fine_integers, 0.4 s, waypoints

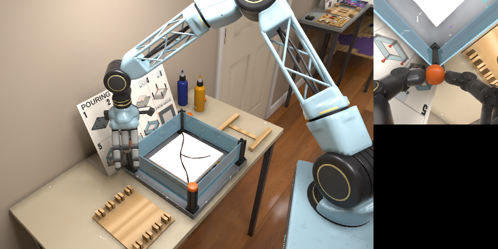R 741 -90 139, -1 2 -100, -44 90 2, 27, tips 0 -27 158, 30 106 171, 0 23 160, -30 106 171. Base. Camera 251 622 897, 27 -73 -62, -94 -35 0
74097,-8998,13894,7039,-30592,-311,2715,0,-2729,15765,3034,10556,17098,0,2315,16029,-3034,10554,17099,0,0,0

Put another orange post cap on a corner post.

74167,-8884,12888,7040,-30611,-311,1258,0,-2454,15660,3034,10547,17106,0,1834,15834,-3034,10521,17119,19,-2,0
